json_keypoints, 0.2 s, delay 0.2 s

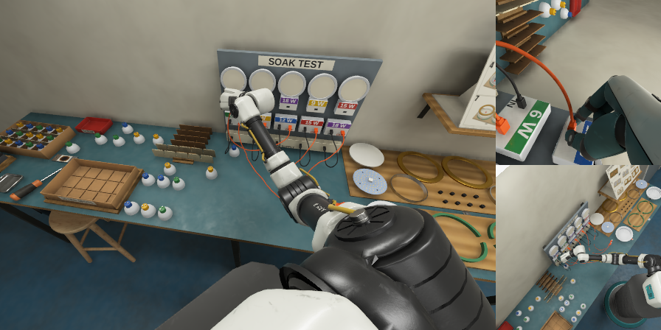R 664 -418 251, 66 -53 -53, 63 77 1, 1, tips 16 35 124, 16 58 127, 7 45 63, -10 43 56, -21 42 51. Base. Head -36 50. Camera 56 -50 717, 52 -38 -77, -59 -81 0
{"arm": {"points": [584.7, -354.4, 315.2, 657.2, -426.1, 251.1, 670.6, -409.6, 251.4], "thumb": [15.9, 35.4, 124.0], "index": [15.5, 58.1, 127.0], "middle": [6.6, 45.2, 62.9], "ring": [-9.9, 42.9, 56.0], "little": [-21.5, 42.1, 50.8]}, "base": [0.0, 0.0, 0.000], "head": [-0.629, 0.868]}

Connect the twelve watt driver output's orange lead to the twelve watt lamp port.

{"arm": {"points": [585.4, -361.6, 315.7, 661.2, -430.1, 252.0, 673.2, -414.2, 252.3], "thumb": [16.0, 46.9, 120.1], "index": [18.6, 43.2, 122.1], "ring": [-10.4, 42.7, 56.4], "little": [-21.1, 42.1, 50.7]}, "base": [-0.1, 0.0, 0.000]}
